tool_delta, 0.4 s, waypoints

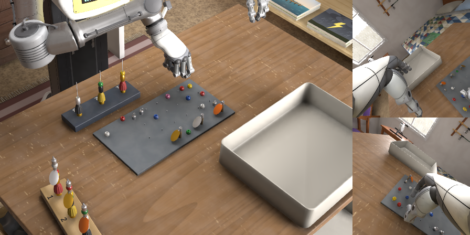R 56 1123 1361, 6 100 3, 73 -2 -69, 13, tips 16 30 122, 18 71 124, 7 47 80, -10 43 71. L 216 880 1365, 0 100 0, -56 0 83, 104, tips 9 10 133, 25 -112 135, 6 -113 135, -11 -113 131. Camera 1203, 3 69 72, 100 -5 0

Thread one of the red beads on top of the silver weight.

R510505561500500499499t500500500i500499500m500500500r500500500 L500500500500500500500
